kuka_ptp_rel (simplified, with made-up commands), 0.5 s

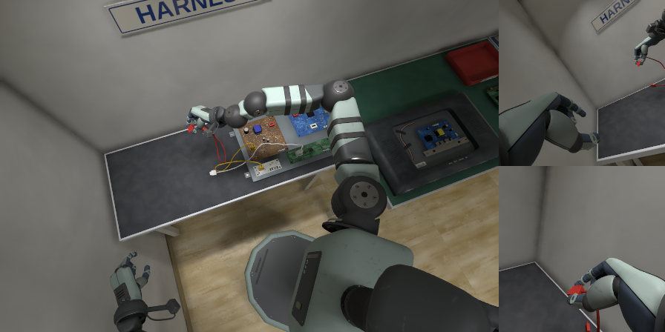R joints 84 73 93 106 34 28 -32, 595 -333 222, 42 39 -82, 83 -52 18, 7, tips 11 24 106, 13 51 107, 6 37 55, -8 35 48. L joints 116 58 63 121 19 10 -55, 522 96 293, 20 -46 -87, -81 41 -41, 21, tips 13 -16 104, 13 -63 105, 5 -37 62, -8 -34 55. Torso joints 763. Base. Camera 270 -3 985, 11 -33 -94, -94 -35 1

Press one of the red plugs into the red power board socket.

R: PTP_REL {A1 -10.88, A2 -11.52, A3 -5.99, A4 -12.70, A5 -19.06, A6 2.97, A7 9.15}
R: GRIP(0.0)
L: PTP_REL {A1 0.03, A2 0.06, A3 0.00, A4 0.08, A5 0.01, A6 0.03, A7 0.00}
L: GRIP(20.9)
